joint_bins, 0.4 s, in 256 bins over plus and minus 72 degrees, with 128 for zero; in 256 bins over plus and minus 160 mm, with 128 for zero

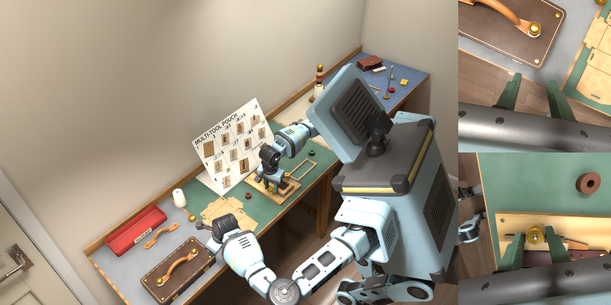R joints 111 5 -90 76 -97 89 -22, 523 32 862, 1 -1 -100, 100 6 1, 35. L joints 99 76 -67 104 -103 77 28, 531 453 931, 35 1 -94, 0 -100 0, 41. Torso joints 393. Base. Camera -91 1047 2213, 46 -57 -68, -83 -55 -11

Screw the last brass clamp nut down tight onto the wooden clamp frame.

130 128 126 128 130 126 42 80 128 128 128 128 128 128 128 95 128 128 128 128
